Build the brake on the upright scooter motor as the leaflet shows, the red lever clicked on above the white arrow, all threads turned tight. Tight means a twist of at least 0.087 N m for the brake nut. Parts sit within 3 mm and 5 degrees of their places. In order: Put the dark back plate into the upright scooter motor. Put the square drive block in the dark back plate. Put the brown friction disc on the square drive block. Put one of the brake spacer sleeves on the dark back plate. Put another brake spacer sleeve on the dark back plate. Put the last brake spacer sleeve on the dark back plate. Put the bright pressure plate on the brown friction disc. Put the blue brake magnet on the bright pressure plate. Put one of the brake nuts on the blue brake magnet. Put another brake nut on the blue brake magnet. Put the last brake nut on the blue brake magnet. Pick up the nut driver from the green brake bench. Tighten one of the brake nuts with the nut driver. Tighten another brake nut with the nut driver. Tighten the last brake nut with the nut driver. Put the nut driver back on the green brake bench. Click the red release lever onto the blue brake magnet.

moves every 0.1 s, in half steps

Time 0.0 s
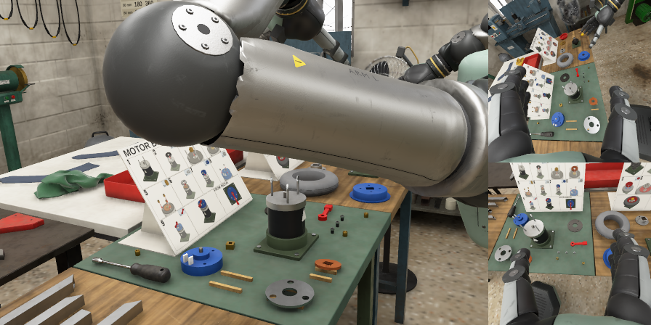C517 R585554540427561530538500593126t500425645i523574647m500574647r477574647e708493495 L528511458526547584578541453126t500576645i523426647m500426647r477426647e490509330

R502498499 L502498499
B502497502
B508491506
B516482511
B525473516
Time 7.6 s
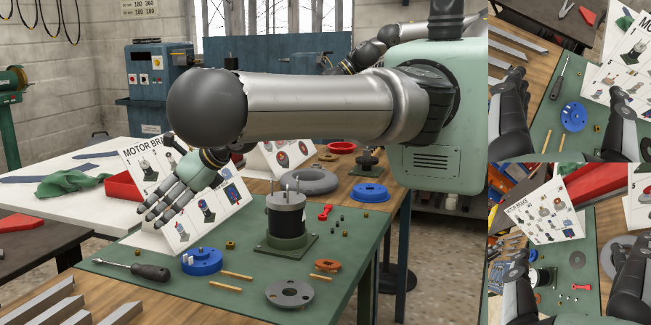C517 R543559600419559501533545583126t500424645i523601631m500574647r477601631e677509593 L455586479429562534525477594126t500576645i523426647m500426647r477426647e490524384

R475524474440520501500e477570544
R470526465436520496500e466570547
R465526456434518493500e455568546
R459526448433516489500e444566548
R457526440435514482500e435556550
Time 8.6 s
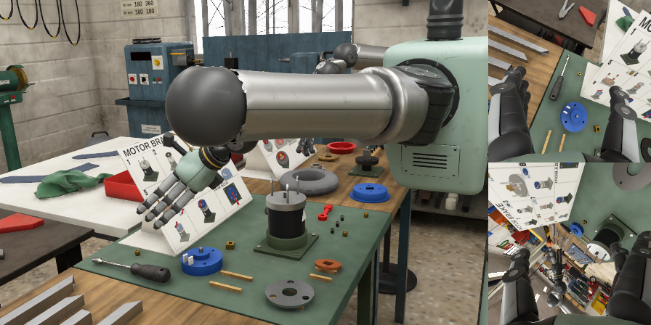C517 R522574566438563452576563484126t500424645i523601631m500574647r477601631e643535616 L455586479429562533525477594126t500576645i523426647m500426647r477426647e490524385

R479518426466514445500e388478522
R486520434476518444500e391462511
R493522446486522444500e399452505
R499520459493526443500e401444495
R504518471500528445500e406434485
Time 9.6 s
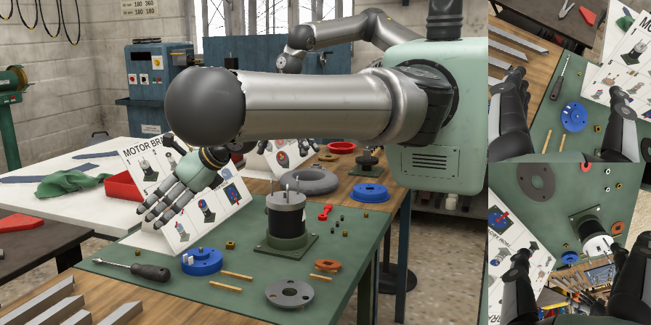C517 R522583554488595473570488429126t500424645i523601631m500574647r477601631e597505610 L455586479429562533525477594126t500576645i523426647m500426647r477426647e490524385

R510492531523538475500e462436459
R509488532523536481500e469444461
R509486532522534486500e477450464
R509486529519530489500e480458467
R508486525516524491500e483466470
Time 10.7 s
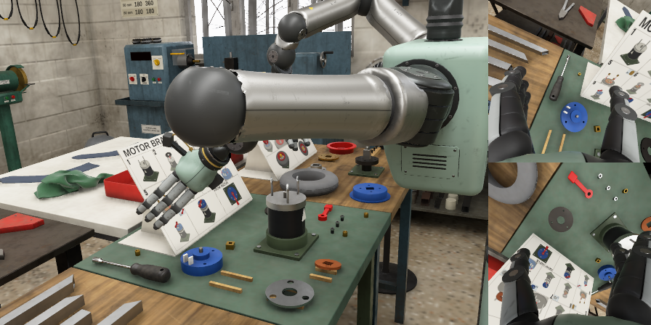C517 R524579566500600500535500406126t500424645i523601631m500574647r477601631e589486597 L455586479429562534525477594126t500576645i523426647m500426647r477426647e490524385

hold
hold
R504498499
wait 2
R503498500
hold
Rt500501500m500499500
R503508500t500504500m500496500
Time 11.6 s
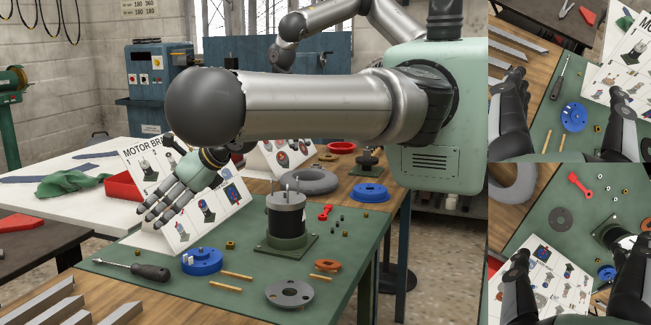C517 R524579566500600500535500406126t500425645i523601631m500573647r477601631e590486597 L455586479429562534525477594126t500576645i523426647m500426647r477426647e490524385

R503520500t500508500m500492500
R503534500t500510500m500491500
R503544500t500511500m500490500
R504548499t500509500m500490500
R504550499t500507499m500489499
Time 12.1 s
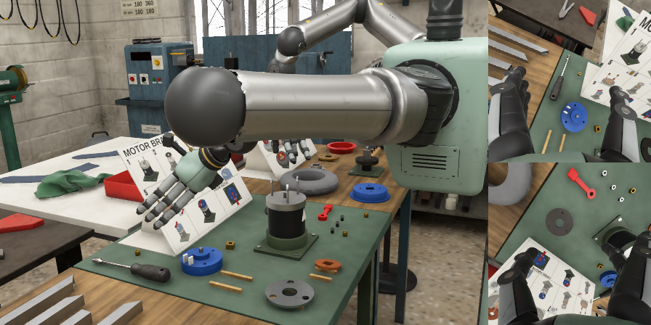C517 R525590566500600500535500406101t500439646i523601631m500558647r477601631e586491599 L455586479429562534525477594126t500576645i523426647m500426647r477426647e490524385

R503550500t500506499m500489499
R502550499t500506500m500489500
R502550499t500507500m500490497e479522503
R503550500t500508500m500489493e479520500
R503550500t500509500m500489489
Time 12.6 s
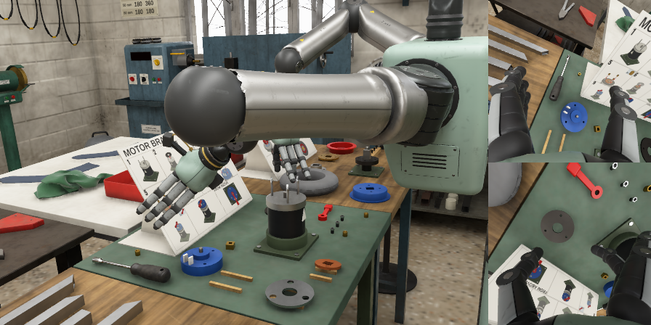C517 R524604566500600500535500406073t500448645i523601631m500539642r477601631e581497600 L455586479429562534525477594126t500576645i523426647m500426647r477426647e490524385

R503550500t500509497m500490487
R503550500t500509494m500496493
R503550500t500509491m500497495
R503550500t500509489m500498498
R503550500t500509489e485550510
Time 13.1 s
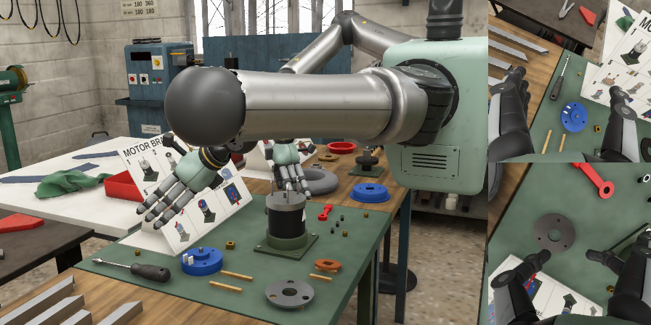C517 R524619566500600500535500406050t500463635i523601631m500531631r477601631e577506602 L455586479429562534525477594126t500576645i523426647m500426647r477426647e490524385

R502548499t500508496i500501499m500495499r500501499e488550510
R503548500t500496503i500502498m500499500r500502498
R503536500t500498500
R504524499t500501497i500502498r500502498
R503512497t500505498i500501499m500493497r500501499
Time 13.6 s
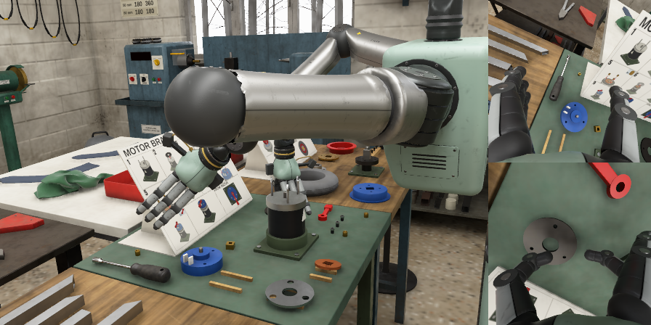C517 R525629565500600500535500406045t500466630i523600631m500529630r477600631e574515603 L455586479429562534525477594126t500576645i523426647m500426647r477426647e490524385

R502504499t500499500i500502498m500501500r500502498
Rt500500499m500501501
Rt500501498i500504497m500504501r500504497
R503500500
R503514500i500502498m500501500r500502498
R503532500500502500500
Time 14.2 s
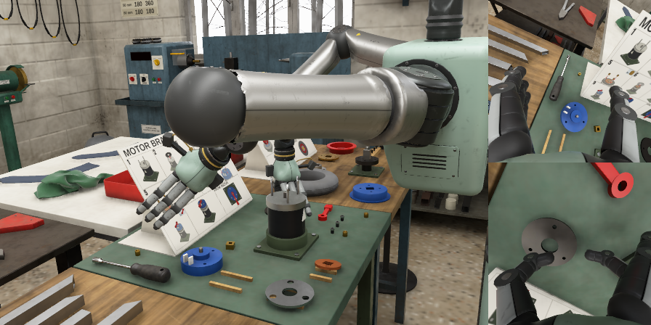C517 R525630565500600500535500406044t500468629i523603629m500530630r477603629e573517603 L455586479429562534525477594126t500576645i523426647m500426647r477426647e490524385

R503536500
R503532500e498538507
R503520500e500534506
Re498518501
hold
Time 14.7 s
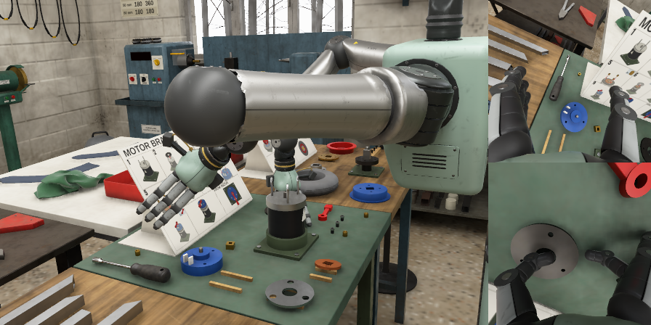C517 R525637565500600500534500406043t500468629i523603629m500530630r477603629e573523604 L455586479429562534525477594126t500576645i523426647m500426647r477426647e490524385

hold
Rt500502501
Rt500506501m500496501
Rt500506500
Rt500505500m500495501
Rt500499500m500495500
